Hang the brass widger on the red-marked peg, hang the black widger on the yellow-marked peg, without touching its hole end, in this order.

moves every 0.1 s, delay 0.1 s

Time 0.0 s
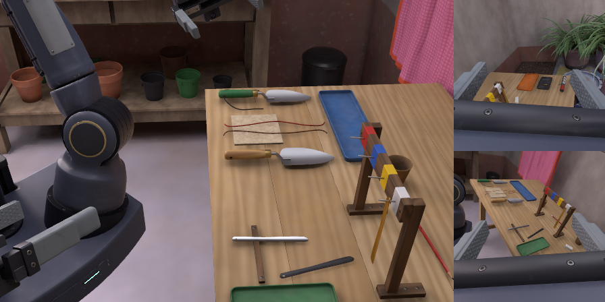C536 R457586340553521582582465456110e366554337 L500579449542507410412526461110e406559470

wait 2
L503500499500499501500
L509500497500498502500
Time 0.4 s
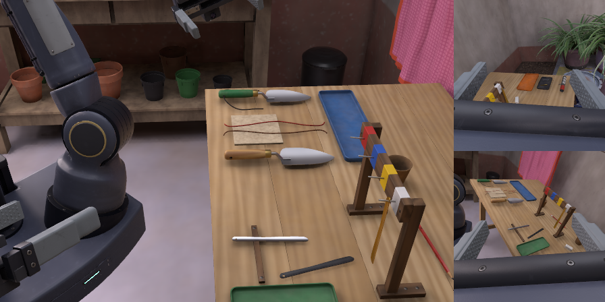C536 R457586340553521582582465456110e366554337 L500579449542507410412526461110e406559470

L516499494500497503500
L522499492500495503500e509497501
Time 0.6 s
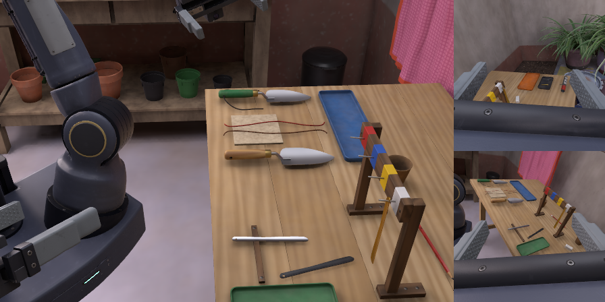C536 R457586340553521582582465456110e366554337 L503579448544508410412525459110e407558470

R499499501 L526500490499494505500e510497502
L531501487499493506500e513496501
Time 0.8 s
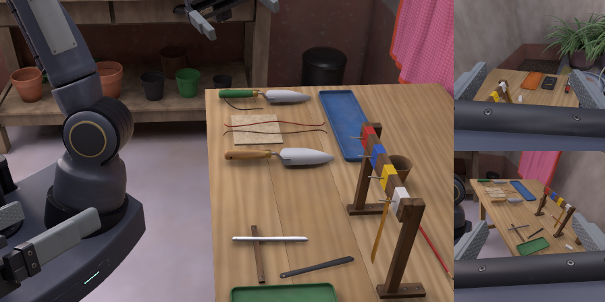C536 R457586340553521582582465456110e366554337 L508579446547509412413522456110e409558470

L535502485498492507500e516494500
L540502482497490508500e519494500
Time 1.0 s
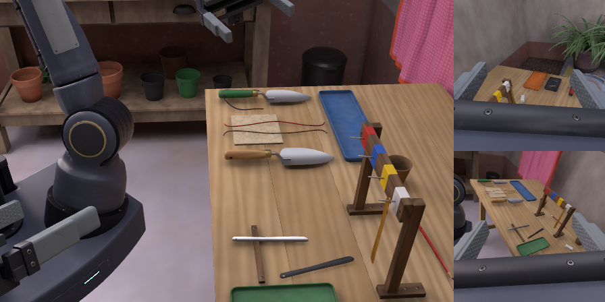C536 R457586340553521582582465456110e366554338 L516579443551511415414517451110e412557471

L542503480497489509500e520494500
L544506477497488510500
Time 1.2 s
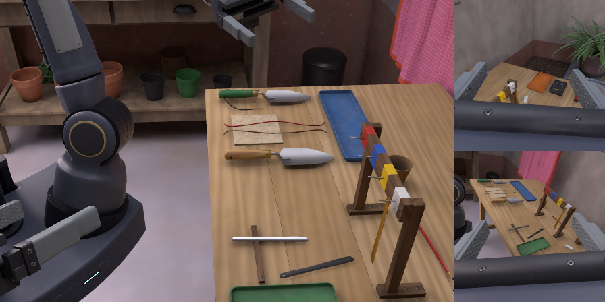C536 R457586340553521582582465456110e366554338 L525580439556512418417511445110e416555471

L544508475495487511500
L542510473494486512500
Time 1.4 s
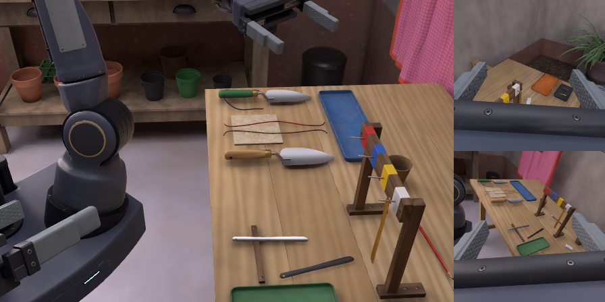C536 R457586340553521582582465456110e366554338 L535582434562515423422503438110e421554471

L541514471494485514500
L538517470493484514500
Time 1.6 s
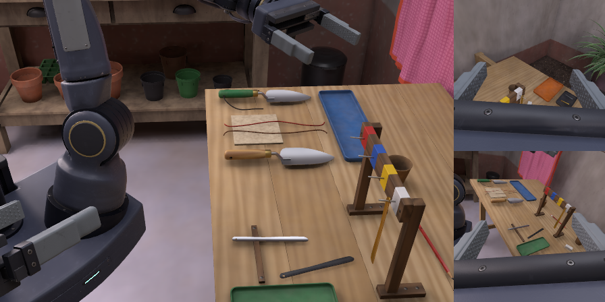C536 R457586340553521582582465456110e366554338 L544584428568517429429493430110e427553471

L534520468492484515500
L528524468492484516500
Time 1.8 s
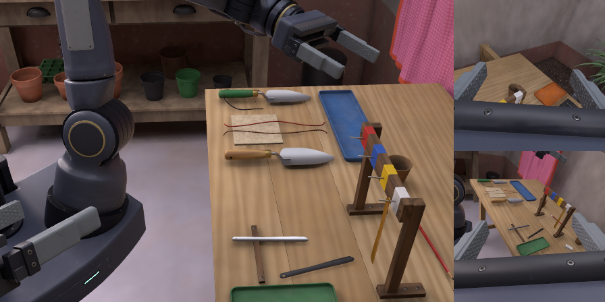C536 R457586340553521582582465456110e366554338 L553588422574521436439481423110e434552470

L522527470493483516500
L517531470493483517500
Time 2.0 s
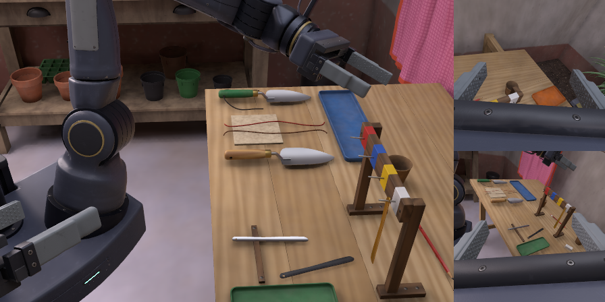C536 R457586340553521582582465456110e366554338 L559594415578527444452470418110e441552470

L510532473495484516500
L503532477499485514500
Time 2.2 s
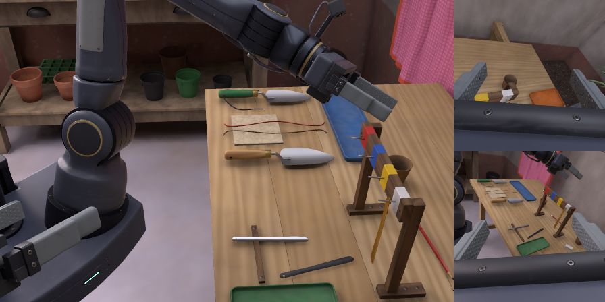C536 R457586340553521582582465456110e366554338 L563601408581535452466460415110e448552469

L498532482504486512500
L494529488508488510500
